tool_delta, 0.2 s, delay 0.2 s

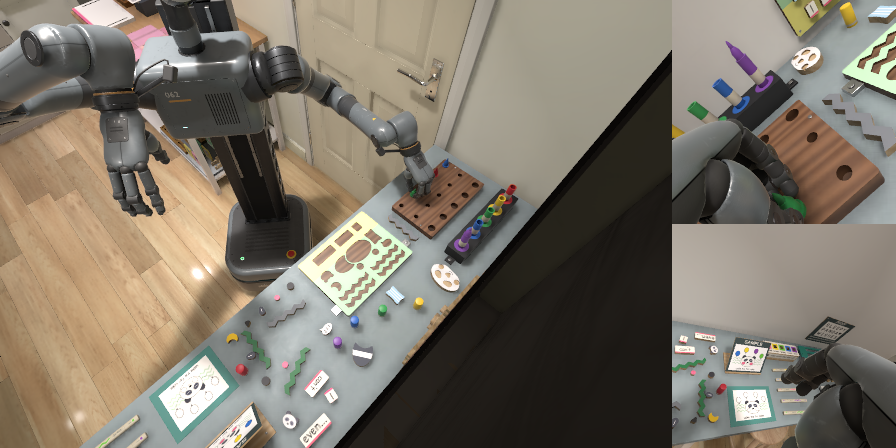R -344 506 409, 0 100 0, 8 0 -100, 96, tips 17 -13 122, 29 106 123, 6 107 125, -18 107 121. L 229 923 694, 1 100 -1, -63 1 78, 9, tips 17 -34 123, 25 -61 124, 6 -59 124, -13 -40 66. Base. Camera 967, -2 85 53, 100 3 0

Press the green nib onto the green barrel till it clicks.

R500500500t500500500 L493481466500500498491t500494499i500502500m500502499r500500496 B500500500
